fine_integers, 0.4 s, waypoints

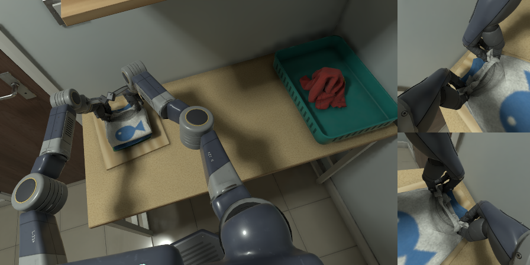R 711 -67 871, -23 -2 -97, 90 38 -22, 3, tips 15 35 126, 23 52 126, 3 53 127, -13 47 121, -28 49 109. L 710 56 871, -23 2 -97, -90 38 22, 2, tips 16 -41 123, 20 -58 126, 4 -58 125, -12 -51 122, -27 -53 109. Base. Camera 68 -142 1687, 45 -12 -88, -41 -91 -9
71100,-6733,87130,-16365,-24576,2115,318,1541,3473,12563,2281,5248,12635,317,5335,12665,-1269,4699,12147,-2787,4946,10891,71049,5597,87051,16439,-24545,-2113,192,1569,-4104,12290,2030,-5757,12617,403,-5835,12528,-1218,-5117,12180,-2727,-5275,10913,0,0,0

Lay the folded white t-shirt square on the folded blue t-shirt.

71303,-6858,86729,-16403,-24645,1974,0,1796,6324,11463,1949,3681,11986,427,4560,12220,-1268,4847,12147,-2784,5045,10941,71260,5729,86762,16488,-24618,-2011,0,1718,-5909,11539,1998,-4277,12043,466,-5139,12242,-1220,-5196,12180,-2727,-5372,10914,6,1,0
